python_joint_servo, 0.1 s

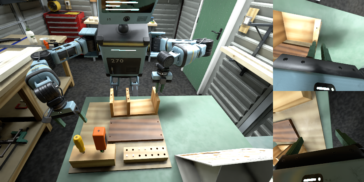R joints 115 41 -88 74 -79 81 31, 609 -254 906, 0 27 -96, 1 -96 -27, 110. L joints 136 52 -102 122 -80 86 -112, 424 219 965, 1 -1 -100, 1 100 -1, 19. Torso joints 393. Base. Camera 1045 12 1461, -78 8 -63, 7 100 4
right.servo_j([2.003, 0.724, -1.532, 1.294, -1.381, 1.417, 0.546])
right.gripper.move(0.110)
left.servo_j([2.367, 0.908, -1.779, 2.133, -1.393, 1.495, -1.956])
left.gripper.move(0.019)
torso.move(0.393)
base.move(0.000, 0.000, 0.000)

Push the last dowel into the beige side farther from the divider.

right.servo_j([2.004, 0.716, -1.532, 1.281, -1.380, 1.420, 0.541])
left.servo_j([2.331, 0.904, -1.802, 2.133, -1.436, 1.470, -1.952])
